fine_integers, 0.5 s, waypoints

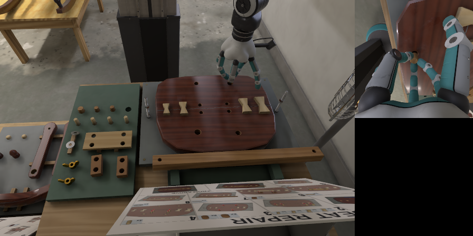R 387 296 923, 1 0 -100, 58 -82 0, 14, tips 0 -15 146, 89 -29 145, 9 13 146, -8 12 146, -90 -29 145. Base. Camera 958 70 1435, -61 4 -79, 6 100 1
38739,29610,92317,29908,9545,130,1400,0,-1463,14599,8903,-2904,14481,923,1270,14592,-841,1203,14601,-8998,-2903,14496,0,0,0

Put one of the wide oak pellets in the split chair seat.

38928,29476,91680,30025,9703,112,38,0,-397,13986,8983,-2927,14468,333,566,14161,-238,410,14075,-8954,-2876,14519,0,1,2
